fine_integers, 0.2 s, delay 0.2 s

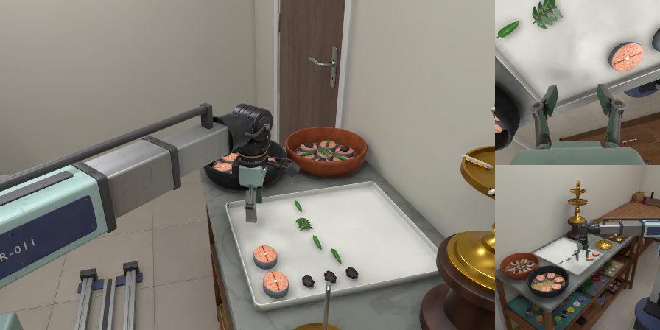R 469 -554 77, 0 0 -100, -92 40 0, 68. Base. Camera -326 -384 647, 86 -17 -48, -21 -98 -3
46900,-55366,7652,-17236,26262,-81,6844,0,0,0

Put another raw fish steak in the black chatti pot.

37222,-55270,5360,-21891,22593,-68,6846,-13,0,0
